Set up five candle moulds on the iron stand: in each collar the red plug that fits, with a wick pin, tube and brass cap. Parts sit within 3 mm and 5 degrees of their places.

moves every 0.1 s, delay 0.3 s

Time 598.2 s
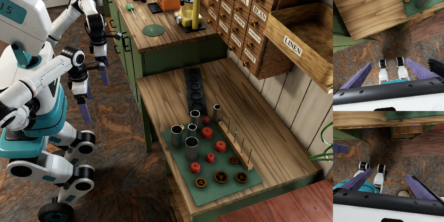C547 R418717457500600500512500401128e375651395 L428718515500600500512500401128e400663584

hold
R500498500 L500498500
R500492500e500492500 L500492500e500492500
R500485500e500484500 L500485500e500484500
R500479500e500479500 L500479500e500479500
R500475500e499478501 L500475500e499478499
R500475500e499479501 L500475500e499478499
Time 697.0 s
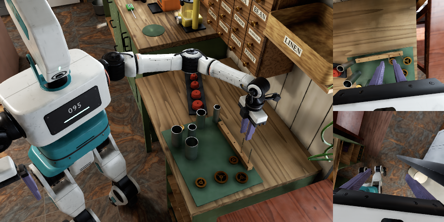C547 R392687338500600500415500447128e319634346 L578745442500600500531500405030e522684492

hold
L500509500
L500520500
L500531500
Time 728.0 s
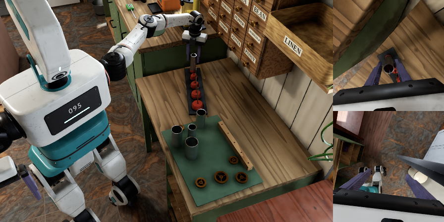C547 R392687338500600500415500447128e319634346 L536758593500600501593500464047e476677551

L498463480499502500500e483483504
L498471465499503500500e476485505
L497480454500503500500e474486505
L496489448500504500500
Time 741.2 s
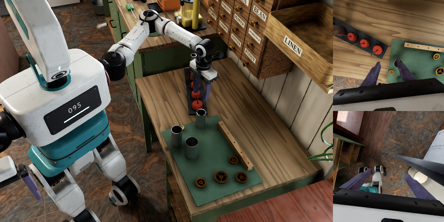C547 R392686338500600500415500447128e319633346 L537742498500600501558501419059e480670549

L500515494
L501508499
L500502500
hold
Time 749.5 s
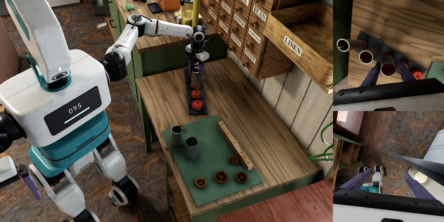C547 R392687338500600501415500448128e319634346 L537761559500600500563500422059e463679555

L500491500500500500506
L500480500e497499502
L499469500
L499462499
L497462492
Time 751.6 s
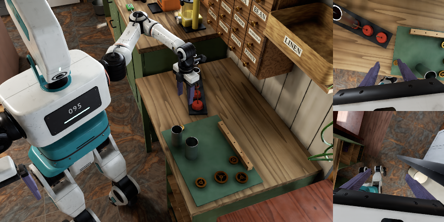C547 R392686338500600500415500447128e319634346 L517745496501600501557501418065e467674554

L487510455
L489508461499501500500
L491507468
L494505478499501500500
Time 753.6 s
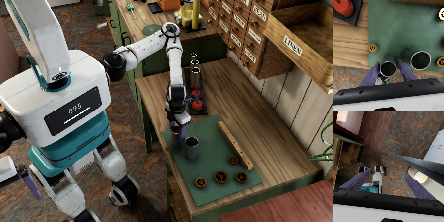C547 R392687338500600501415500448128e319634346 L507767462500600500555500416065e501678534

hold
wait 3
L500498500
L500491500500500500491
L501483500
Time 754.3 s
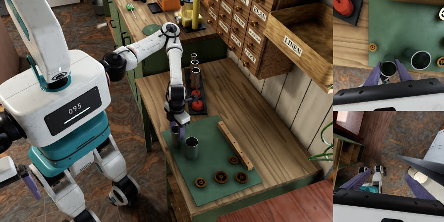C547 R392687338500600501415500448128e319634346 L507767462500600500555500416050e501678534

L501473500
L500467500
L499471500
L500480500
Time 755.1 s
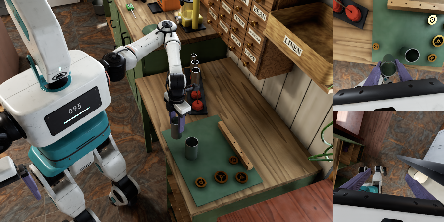C547 R392687338500600500415500448128e319634346 L507751462500600500554500416050e498677536

hold
hold
L500490501
L501479503
L503469508
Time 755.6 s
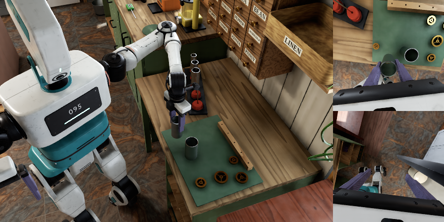C547 R392687338500600500415500448128e319634346 L507751462500600500555500416050e498678536

L506463516
L510464528e479501517
L513469538e472504520
L515477544
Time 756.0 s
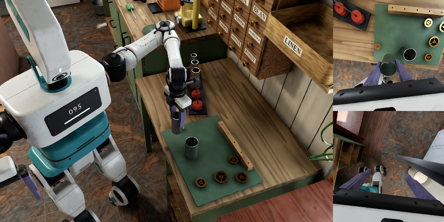C547 R392687338500600500415500448128e319634346 L508743464500600500554500416050e497677538

L516484548
L517490550e463488516
L518495551e464483514
L518498551e468483510
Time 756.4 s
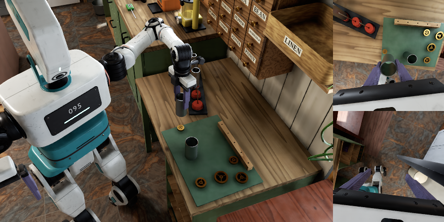C547 R392687338500600501415500447128e319634346 L514729479500600500554500416050e485678547

L518499551e473487507
L518500551e480490504
L518501551e486497503
L518501550
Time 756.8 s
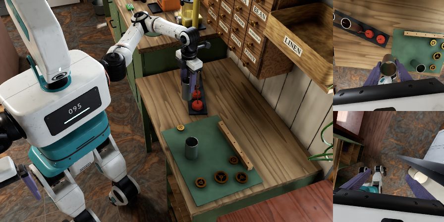C547 R392687338500600501415500448128e319634346 L522726501500600500554500416050e469673553

L518501548
L515501542
L512500534
L509500524
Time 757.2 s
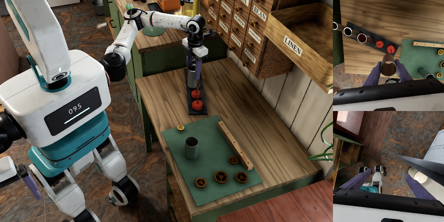C547 R392687338500600501415500448128e319634346 L530726523500600499554500416050e463670555

L506501515
L503500508
hold
hold
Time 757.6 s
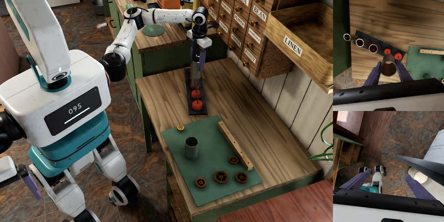C547 R392687338500600501415500447128e319634346 L535727538500600500555500416050e463670554

hold
L501509499e502504500
L502519499e502506500
L502528499e499508501
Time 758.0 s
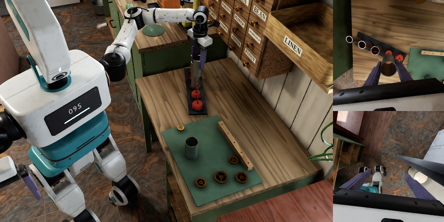C547 R392687338500600501415500448128e319634346 L536727540500600500554500416050e463669554

L501534500
L500539500
L500541500
L500536500
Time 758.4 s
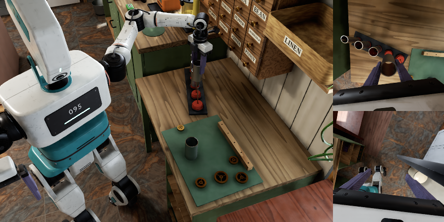C547 R392686338500600500415500447128e319634346 L537736540500600500555500416050e463672555

L500529500e502506500
L500521500e502506500
L500514500e501504500
L500509500500497500500
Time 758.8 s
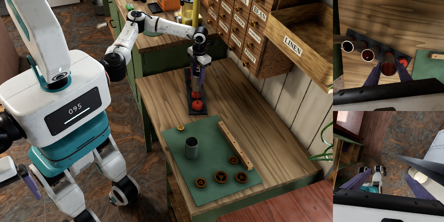C547 R392687338500600501415500448128e319634346 L537753540500600500555500416050e464673555

L500507500500494500500
L500507500500493500500
L500507500500494500500
hold
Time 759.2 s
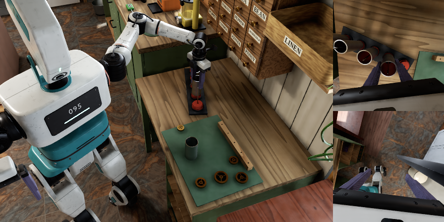C547 R392687338500600501415500448128e319634346 L537759540500600500557500418050e465675554

hold
hold
L500504500500499500515
hold
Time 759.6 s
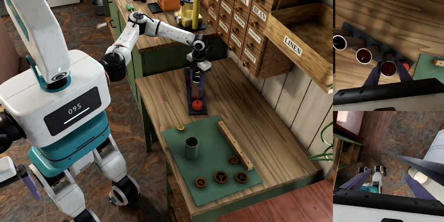C547 R392687338500600501415500448128e319634346 L537760540500600500562500422050e465676554

hold
hold
hold
L500501500
hold
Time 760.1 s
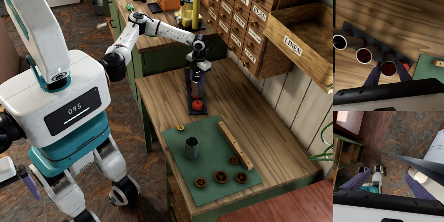C547 R392687338500600501415500447128e319634346 L537760540500600500563500422050e465676554

hold
hold
L500491501500500500506
L500480500
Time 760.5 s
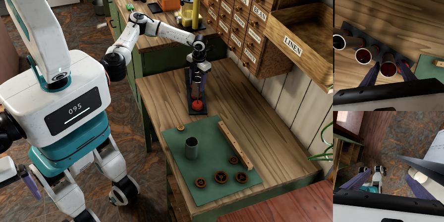C547 R392687338500600501415500448128e319634346 L537761540500600500563500422065e465676554

L500469500
L499463500e495497501
L499464498
L500468495
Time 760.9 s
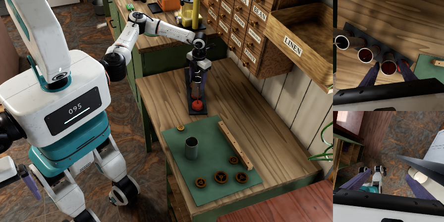C547 R392687338500600500415500448128e319634346 L537757540500600500563500422071e464675554

L498478484500501501500
L496487471
L495495459500501500500e508500498
L494500452500502500500e510503498
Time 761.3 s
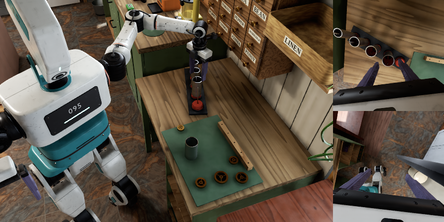C547 R392687338500600500415500447128e319634346 L537742539501600500563500422071e463672555

L494504449e516503496
L494506448500502500500e519501495
L493508448e523503493
L493509448499502501500
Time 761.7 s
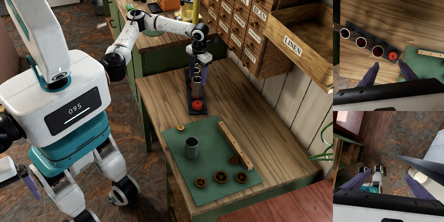C547 R392687338500600501415500448128e319634346 L534739522500600501561500421071e466672554

L493509448
L493510449499502500500
L494510449
L494510449499502500500
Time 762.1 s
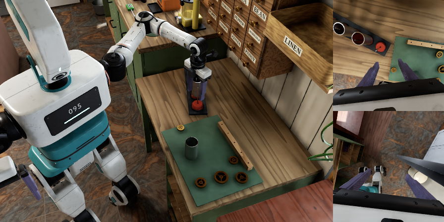C547 R392687338500600500415500447128e319634346 L531742500500600501559501420071e476673551

L493510448
L493510449499502500500
L494510450
L495509452500501500500
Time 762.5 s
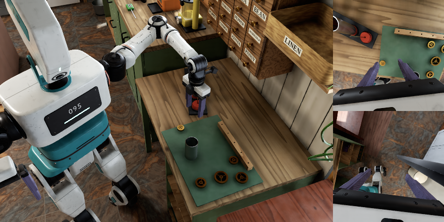C547 R392687338500600500415500448128e319634346 L528746478500600501557501418071e491675543

L495508459500501500500
L495506467499501500500
L496504477499501500500
L498503484
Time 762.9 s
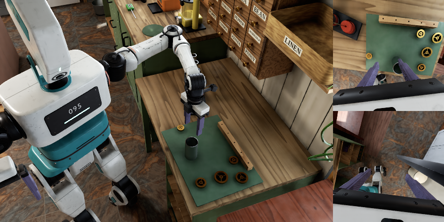C547 R392687338500600500415500447128e319634346 L524750456500600501556501417071e507679528

L499502492
hold
hold
hold
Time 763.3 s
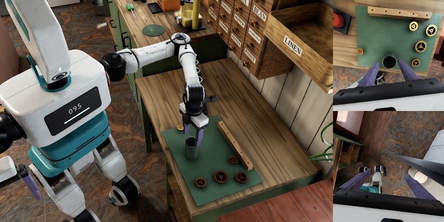C547 R392687338500600500415500447128e319634346 L522752445500600501555501416071e513682519

L501509500
L501519500
L500526501
L500527501
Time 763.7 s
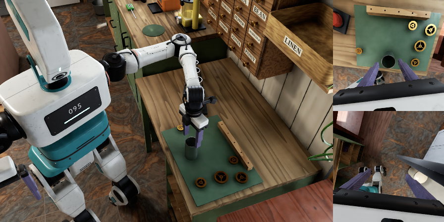C547 R392687338500600500415500448128e319634346 L522753444500600501555500416071e513683518

L500522500
L500515500
L500508500e501498499
hold
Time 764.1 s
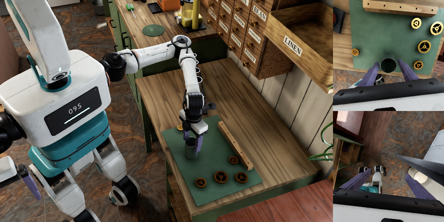C547 R392687338500600501415500448128e319634346 L523763444500600501555501416071e513685518

hold
hold
L500500500500500500478
hold
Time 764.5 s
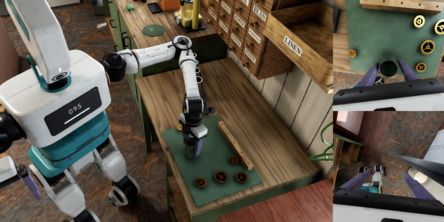C547 R392687338500600501415500448128e319634346 L523767444500600501555500416071e514685517

hold
hold
hold
hold
L500498500
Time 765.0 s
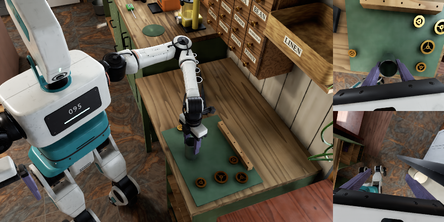C547 R392687338500600500415500448128e319634346 L523767444500600501555500416056e514685517

L501491500500500500490
L501482500
L500473500
L499468500
L500471500
L500479500
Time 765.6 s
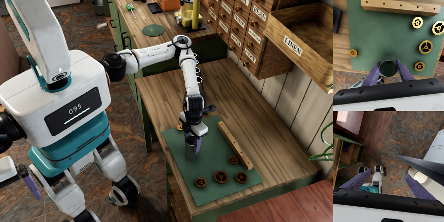C547 R392687338500600500415500448128e319634346 L523763444500600500555500416056e513684518

L500490499
L500497499
hold
hold
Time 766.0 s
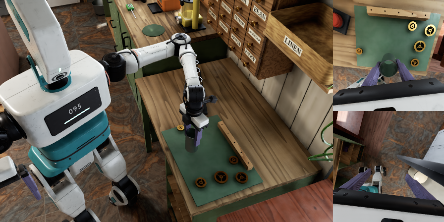C547 R392687338500600500415500448128e319634346 L523751444500600500555500416056e513682519

L501496509
L503492519
L505488530
L506485539
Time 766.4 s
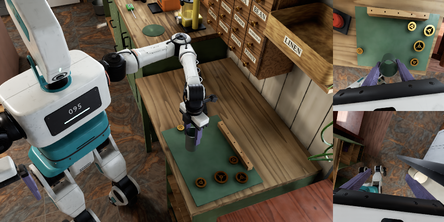C547 R392687338500600500415500448128e319634346 L523751444500600501555501416056e513682518

L507482545
L508481549
L508481550
L508481550
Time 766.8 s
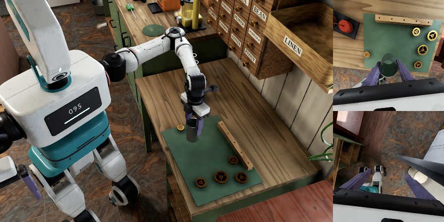C547 R392687338500600501415500447128e319634346 L525746456500600500555500416056e506679529

L509481549e469497521
L508481550e470500518
L508481550e471501516
L508482549e474500513
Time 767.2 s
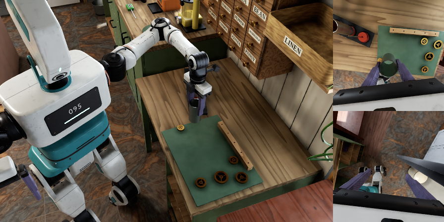C547 R392687338500600501415500448128e319634346 L529738478500600500555500416056e491675543

L508483548
L508485546e481490507
L507489540e484486505
L505494531e487485503
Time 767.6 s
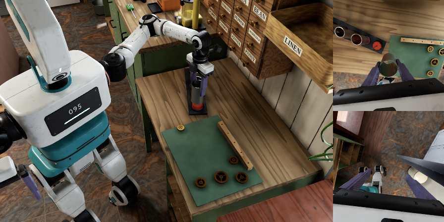C547 R392687338500600501415500448128e319634346 L533729499500600500555500416056e478675550

L503501519e490488502
L502506509e495495501
L501505503
L500502500
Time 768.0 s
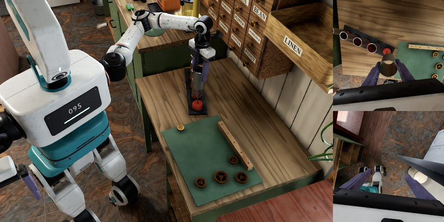C547 R392687338500600500415500448128e319634346 L536725517500600500555500416056e471670552

hold
hold
L501508501
L502517501
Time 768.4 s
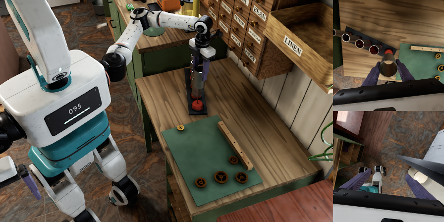C547 R392687338500600501415500448128e319634346 L536727519500600500555500416056e470669552

L502527500
L500535500
L500540500e499504501
L500540500e502506500
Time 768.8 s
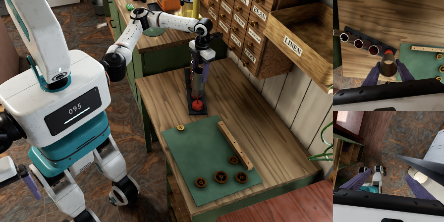C547 R392687338500600500415500448128e319634346 L537730519500600500555501416056e470669552

L500536499
L500529500
L500520500
L500514500
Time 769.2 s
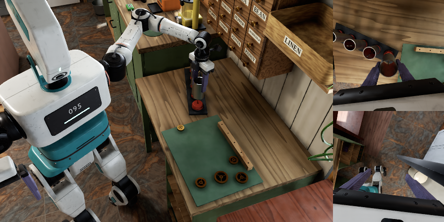C547 R392687338500600501415500448128e319634346 L537747519500600500555500416056e470671552

L500510500500497500500
L500507500500494500500
L500507501500494500500
L500506500500494499500
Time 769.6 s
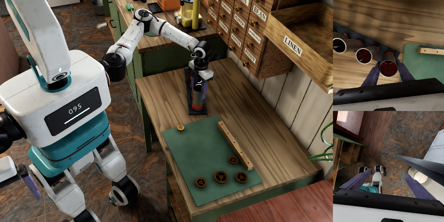C547 R392687338500600501415500447128e319634346 L537757519500600500555500416056e472671552

L500504500500496500500
hold
hold
hold
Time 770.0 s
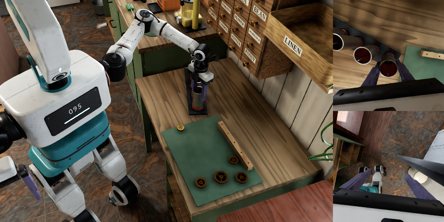C547 R392687338500600500415500447128e319634346 L537760519500600500562500421056e473671552

L499502500500500500515
hold
hold
hold
hold
